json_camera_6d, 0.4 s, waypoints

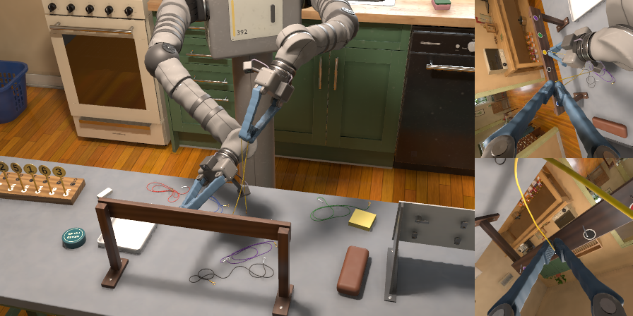R -122 126 1423, -51 66 -55, 66 -10 -74, 1. L 23 -52 1406, -47 88 -2, 56 32 77, 0. Camera 1965, -5 -80 -60
{"right": {"position": [-0.122, 0.126, 1.423], "rotation": [0.550, 0.741, 0.385, 0.659, -0.102, -0.745], "gripper": 0.001}, "left": {"position": [0.023, -0.052, 1.406], "rotation": [-0.683, -0.351, 0.641, 0.556, 0.320, 0.767], "gripper": 0.000}}

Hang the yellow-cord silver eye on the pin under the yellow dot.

{"right": {"position": [-0.123, 0.133, 1.420], "rotation": [0.550, 0.741, 0.385, 0.660, -0.103, -0.745], "gripper": 0.000}, "left": {"position": [0.023, -0.051, 1.406], "rotation": [-0.683, -0.351, 0.641, 0.556, 0.320, 0.768], "gripper": 0.000}}
